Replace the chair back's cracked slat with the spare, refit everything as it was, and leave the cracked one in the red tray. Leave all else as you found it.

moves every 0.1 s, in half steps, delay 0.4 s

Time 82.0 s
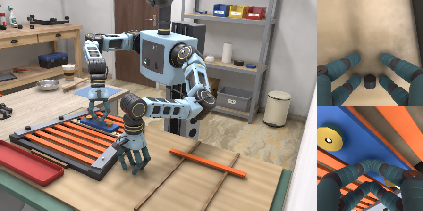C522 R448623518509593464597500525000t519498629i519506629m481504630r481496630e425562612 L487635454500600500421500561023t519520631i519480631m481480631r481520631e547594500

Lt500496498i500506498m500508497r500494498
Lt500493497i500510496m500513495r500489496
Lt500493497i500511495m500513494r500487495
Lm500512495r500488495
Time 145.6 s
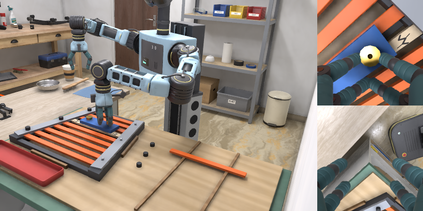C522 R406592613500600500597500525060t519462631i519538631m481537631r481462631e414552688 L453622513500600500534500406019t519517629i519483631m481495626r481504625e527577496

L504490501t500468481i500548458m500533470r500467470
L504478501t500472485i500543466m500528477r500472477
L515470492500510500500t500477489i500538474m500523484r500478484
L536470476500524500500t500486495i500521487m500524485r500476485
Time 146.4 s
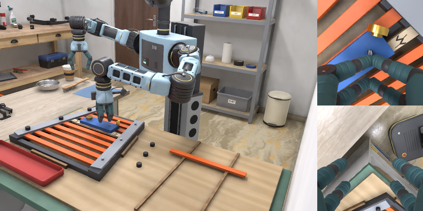C522 R406592613500600500597500525060t519462631i519538631m481537631r481462631e414552688 L454619513500600500534500406000t518507625i519498624m481495626r481504626e528576495

Lt500501501i500499501m500499501r500502501
Lt500494498i500509497m500509497r500492497
Lt500503502i500492503m500495502r500506503
Lm500495502
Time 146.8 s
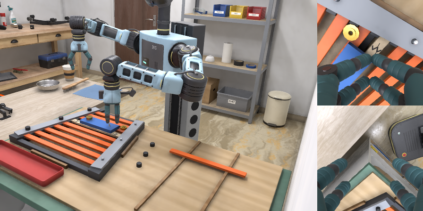C522 R406592613500600500597500525060t519462631i519538631m481537631r481462631e414552688 L464616505499600500512500401004t518512630i519492629m481491629r481508629e539574494

L506500503499504499500t500511501i500485502m500487502r500513502
L513504509496518493500t500514500i500484501m500484501r500515501
L522508518494534486500
L531512526492548482500m500492500r500508500
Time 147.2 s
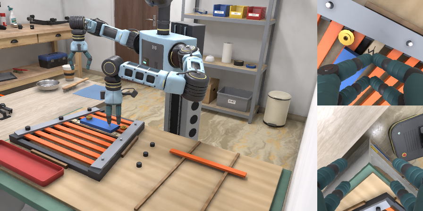C522 R406592613500600500597500525060t519462631i519538631m481537631r481462631e414552688 L464616505500600500510500401000t518509630i519495629m481493629r481507629e539574494

L536514531492556476500
L539514534492562473500e483498501
L541516536495562470500e479484499
L536514531498556473500e483472498
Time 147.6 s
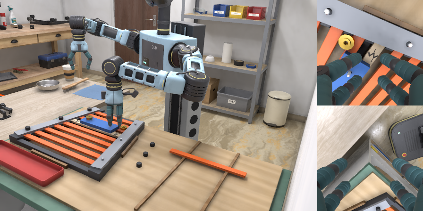C522 R406592613500600500597500525060t519462631i519538631m481537631r481462631e414552688 L467617506504600498499498400030t518524631i519478631m481477631r481522631e539574494

L532512524499546477500e486468498
L522506515500528486500
L512502508500514492500
hold
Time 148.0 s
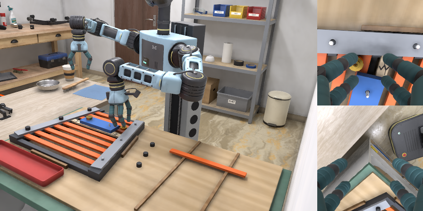C522 R406592613500600500597500525060t519462631i519538631m481537631r481462631e414552688 L472620511515598491469496405033t518525631i519476631m481475631r481524631e537573494

hold
hold
L501508501
L501514501
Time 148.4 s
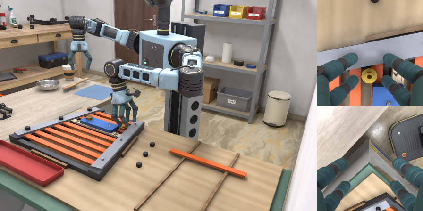C522 R406592613500600500597500525060t519462631i519538631m481537631r481462631e414552688 L476621514523596486450500414033t518525631i519476631m481475631r481525631e535569493

L501520501
L501520501
L503518503
L501514501
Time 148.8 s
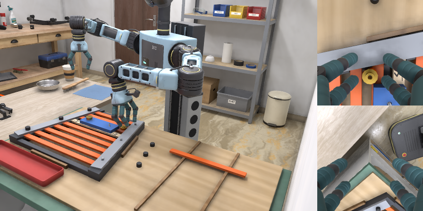C522 R406592613500600500597500525060t519462631i519538631m481537631r481462631e414552688 L476622514523596486449500414033t518525631i519476631m481475631r481525631e535570493

L501510501
L501508501
hold
hold
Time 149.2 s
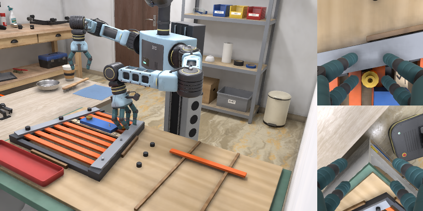C522 R406592613500600500597500525060t519462631i519538631m481537631r481462631e414552688 L476625514523596486450500414033t518525631i519476631m481475631r481525631e535571494

hold
L503504500
hold
hold
